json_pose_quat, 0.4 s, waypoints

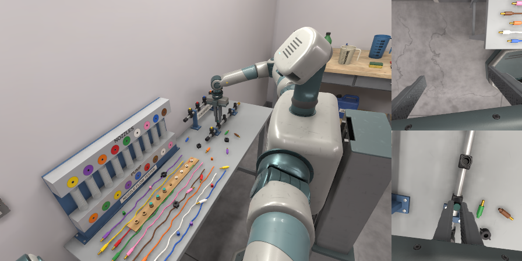R 510 -559 75, 0 0 -100, -100 8 0, 14. L 397 601 261, 0 0 -100, 0 -100 0, 128. Base. Camera 76 613 876, 38 -73 -57, -91 -40 -9
{"right": {"position": [0.510, -0.559, 0.075], "rotation": [0.000, 0.677, -0.736, 0.000], "gripper": 0.014}, "left": {"position": [0.397, 0.601, 0.261], "rotation": [0.000, 1.000, 0.001, -0.001], "gripper": 0.128}, "base": [0.000, 0.000, 0.000]}

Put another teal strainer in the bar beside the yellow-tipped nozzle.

{"right": {"position": [0.510, -0.559, 0.073], "gripper": 0.025}, "left": {"rotation": [0.001, 1.000, 0.001, -0.001]}}
